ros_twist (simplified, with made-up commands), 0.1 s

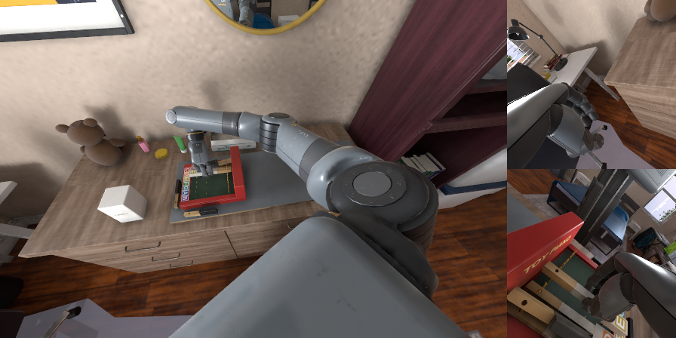R 566 -184 88, -3 1 -100, -90 44 3, 8, tips 17 35 123, 25 59 125, 6 59 124, -14 43 56. L 440 453 175, 1 -1 -100, -90 -43 -1, 23, tips 17 -27 124, 25 -67 125, 6 -67 125, -14 -68 121. Base. Head -38 52. Camera 110 -81 649, 49 -36 -79, -61 -79 -2

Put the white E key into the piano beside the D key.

right_twist: {linear: {x: -0.006, y: 0.006, z: -0.027}, angular: {x: -0.01, y: 0.09, z: 0.06}}
right_gripper: {position: 0.000}
right_thumb: {thumb_x: 0.000, thumb_y: 0.000, thumb_z: 0.000}
right_index: {index_x: 0.000, index_y: 0.000, index_z: 0.000}
right_middle: {middle_x: 0.000, middle_y: 0.000, middle_z: 0.000}
right_ring: {ring_x: 0.000, ring_y: 0.000, ring_z: 0.000}
left_twist: {linear: {x: 0.000, y: 0.000, z: 0.000}, angular: {x: 0.00, y: 0.00, z: 0.00}}
left_gripper: {position: 0.023}
left_thumb: {thumb_x: 0.000, thumb_y: 0.000, thumb_z: 0.000}
left_index: {index_x: 0.000, index_y: 0.000, index_z: 0.000}
left_middle: {middle_x: 0.000, middle_y: 0.000, middle_z: 0.000}
left_ring: {ring_x: 0.000, ring_y: 0.000, ring_z: 0.000}
cmd_vel: {linear: {x: 0.000, y: 0.000}, angular: {z: 0.00}}
head: {pan: 0.00, tilt: 0.00}
